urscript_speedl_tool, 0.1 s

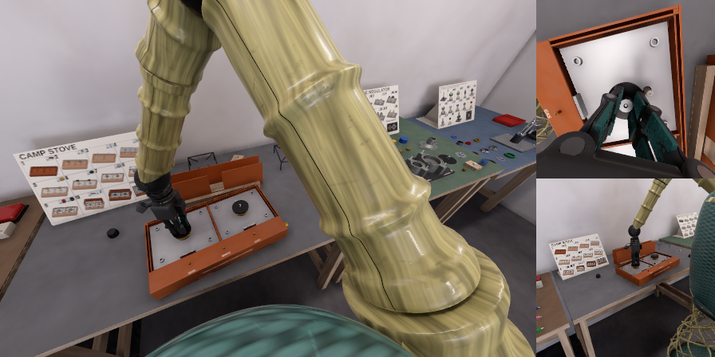R -312 588 394, 0 100 0, 3 0 100, 20. Base. Head -18 43. Camera 691, 0 68 74, 100 0 0

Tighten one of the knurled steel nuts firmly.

speedl(in_tool([0.000, 0.000, 0.000, 0.04, 0.01, -2.05]), a=5)
rq_move(176)
set_base([0.000, 0.000, 0.00])
set_head([0.00, 0.00])
